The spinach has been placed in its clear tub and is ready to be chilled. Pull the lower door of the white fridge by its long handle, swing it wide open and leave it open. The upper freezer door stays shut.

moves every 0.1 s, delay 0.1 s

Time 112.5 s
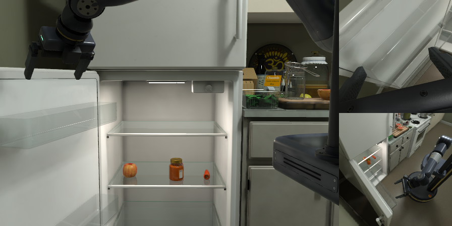C506 R434501448451567556575500566110e541431418

hold
hold
hold
hold
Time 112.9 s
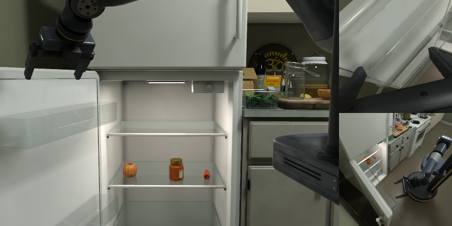C506 R434501448451567556575500566110e541432418

hold
hold
hold
hold
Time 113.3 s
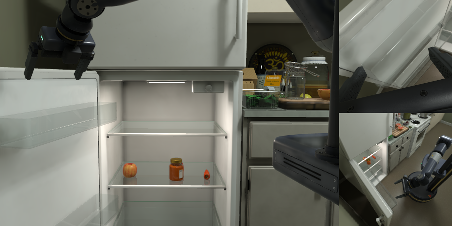C506 R434501448451567556575500566110e541432418

done
